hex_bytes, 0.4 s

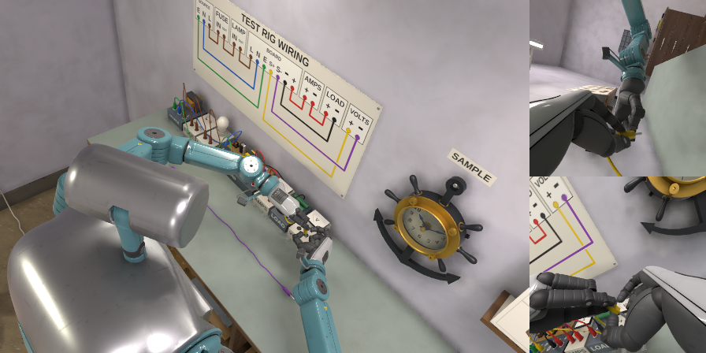R 245 970 697, -42 31 85, 89 0 45, 14, tips 18 27 106, 18 66 108, 7 44 71. L 239 949 699, 70 70 -14, -38 53 76, 0, tips 15 -36 124, 16 -56 126, 7 -44 64. Base. Camera 1136, 10 73 67, 99 -13 0

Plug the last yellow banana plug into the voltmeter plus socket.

7FE8017E5800800800DC88008008008008008008007FA811800800800800800800FFF800800800800800800800800800800800800
